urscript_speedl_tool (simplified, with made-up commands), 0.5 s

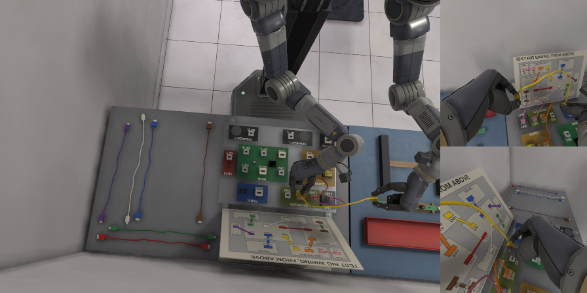R 269 1035 100, -5 82 -57, -100 0 8, 3, tips 15 32 124, 16 57 126, 7 44 66, -10 41 59, -22 41 53. L 473 916 66, -59 81 -2, -3 0 100, 3, tips 15 -33 124, 16 -58 126, 7 -45 65, -10 -43 58, -21 -41 53. Base. Camera 1206, 1 97 24, 100 -1 0

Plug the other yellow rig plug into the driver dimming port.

right: speedl(in_tool([-0.045, 0.003, 0.061, -0.07, 0.17, -0.05]), a=5)
right: rq_move(255)
right: set_thumb([0.000, 0.003, 0.000])
right: set_index([0.002, -0.006, -0.002])
right: set_middle([0.000, 0.002, -0.004])
right: set_ring([-0.002, 0.002, -0.004])
right: set_little([-0.001, 0.002, -0.005])
left: speedl(in_tool([0.017, -0.028, 0.058, 0.00, 0.00, 0.00]), a=5)
left: rq_move(255)
left: set_thumb([0.000, -0.006, -0.003])
left: set_index([0.002, 0.006, -0.002])
left: set_middle([0.000, 0.000, -0.003])
left: set_ring([-0.002, 0.000, -0.003])
left: set_little([-0.001, -0.002, -0.002])
set_base([0.000, 0.000, 0.000])
